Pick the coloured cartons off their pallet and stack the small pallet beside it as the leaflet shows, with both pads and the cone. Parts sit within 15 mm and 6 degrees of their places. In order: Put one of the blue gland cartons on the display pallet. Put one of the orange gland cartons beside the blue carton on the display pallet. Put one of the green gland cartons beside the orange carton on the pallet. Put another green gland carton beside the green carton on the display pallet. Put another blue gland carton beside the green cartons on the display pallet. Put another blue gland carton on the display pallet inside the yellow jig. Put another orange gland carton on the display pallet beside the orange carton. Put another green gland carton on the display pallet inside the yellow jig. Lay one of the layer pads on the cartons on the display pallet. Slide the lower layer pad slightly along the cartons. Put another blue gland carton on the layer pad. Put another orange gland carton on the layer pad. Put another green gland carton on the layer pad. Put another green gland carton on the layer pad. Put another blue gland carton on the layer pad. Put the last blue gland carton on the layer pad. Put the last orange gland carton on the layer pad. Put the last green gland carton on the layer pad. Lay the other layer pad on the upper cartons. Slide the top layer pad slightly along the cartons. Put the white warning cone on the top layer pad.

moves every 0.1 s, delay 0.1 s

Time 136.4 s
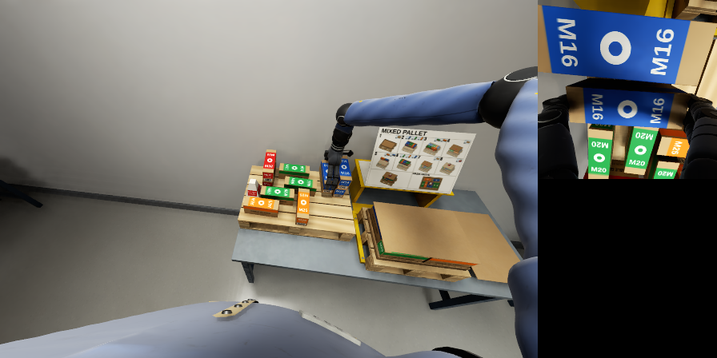C550 R576687417500600501491501400152t500401672i515599673m485598672e626543336

R498442499
R499442499
R503446495499501500500
R509450491500504500500
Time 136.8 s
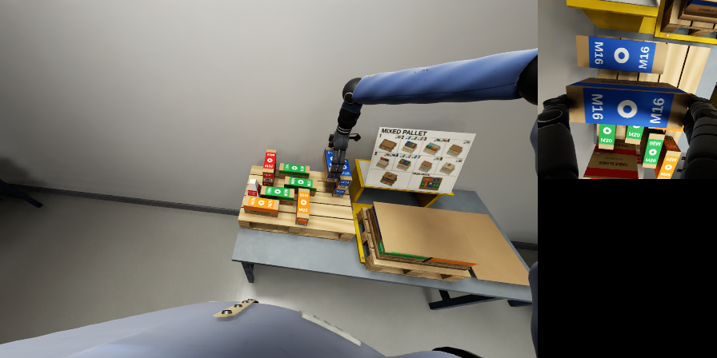C550 R577664417500600501491501400152t500401672i515599673m485598673e630529332

R521466480499509500500e522483480
R533483470499515500500t500515506m500488505e530492475
R540495465499517500500
R542496464500518500500
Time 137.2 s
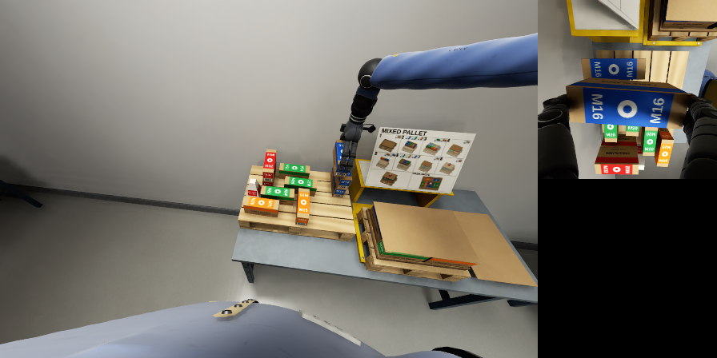C550 R588652408500600501475501403152t500401672i515599673m485598673e643523320

R542497463499518500500
R541497463499517500500
R540497464499517500500e532503464
R541497465499517500500
